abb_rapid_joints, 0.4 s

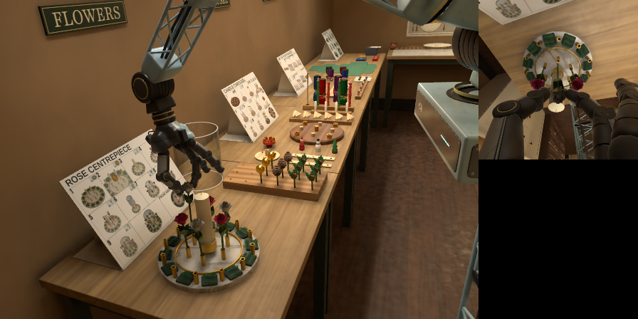R joints -9 58 -21 86 28 57 94, 752 -29 221, -23 12 -97, -47 -89 1, 27, tips 0 -27 175, 30 108 169, 0 23 178, -30 108 170. Torso joints 732. Camera 377 817 692, 23 -88 -41, -97 -22 -7
MoveAbsJ [-9.2,57.5,-21.1,85.7,28.1,56.8,93.7], vmax, fine, tool0;
g_MoveTo 27.1;
Set_thumb [0.0,-27.0,175.4];
Set_index [30.3,107.6,169.3];
Set_middle [0.0,23.4,178.1];
Set_ring [-30.3,108.2,169.6];
Set_torso [732.5];

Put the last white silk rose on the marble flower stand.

MoveAbsJ [-9.2,59.9,-21.1,84.2,28.0,56.7,94.3], vmax, fine, tool0;
g_MoveTo 12.1;
Set_thumb [0.0,-24.7,175.0];
Set_index [30.3,107.7,169.2];
Set_middle [0.0,19.5,176.9];
Set_ring [-30.3,108.4,169.3];
